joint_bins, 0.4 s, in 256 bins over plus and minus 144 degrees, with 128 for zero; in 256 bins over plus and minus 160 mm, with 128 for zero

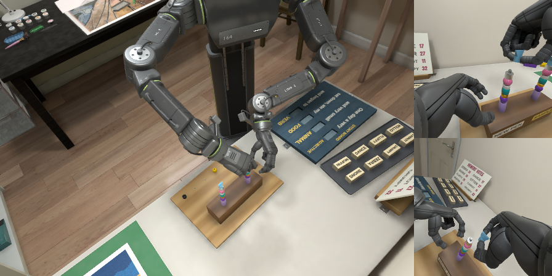R joints 93 39 -107 67 134 -47 -34, 625 -160 178, -16 22 -96, 67 74 5, 2, tips 15 28 90, 16 48 92, 5 38 53, -8 35 47, -18 36 43. L joints 63 9 -88 86 8 -68 134, 587 -110 103, 36 -56 -74, -87 -48 -5, 34, tips 12 -16 104, 20 -63 105, 5 -62 105, -8 -34 56, -18 -33 50. Torso joints 719. Base. Camera 1081 -286 906, -64 5 -77, 23 97 -13

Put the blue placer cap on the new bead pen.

129 129 127 131 127 130 129 0 128 128 128 128 128 128 128 128 128 128 128 128 128 128 128 128 128 128 128 128 128 128 107 128 128 128 128 128 128 128 128 128 128 128 128 128 128 128 128 128 128 128
